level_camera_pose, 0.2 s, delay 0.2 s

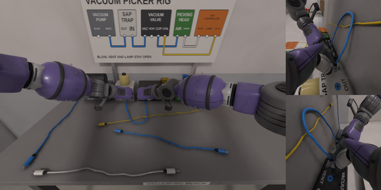R 5 329 515, -3 64 76, -100 -3 -1, 2, tips 15 35 124, 16 59 124, 6 45 63, -11 43 56. L -89 329 516, 1 64 77, -100 3 -1, 2, tips 15 -35 124, 16 -58 125, 7 -45 62, -10 -43 56. Base. Head 0 31. Camera 377, 0 51 86, 100 0 0
R501582379497564576400497499002t500500500i500500500m500500500r500500500 L478582379501564577400503499002t500500500i500500500m500500500r500500500 B500500500 E500500

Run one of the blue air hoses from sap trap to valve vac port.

R501582380497564577400497499000t501518493i502485494m500499501 L478582380501564577400503499000t502481493i503517493r500501501
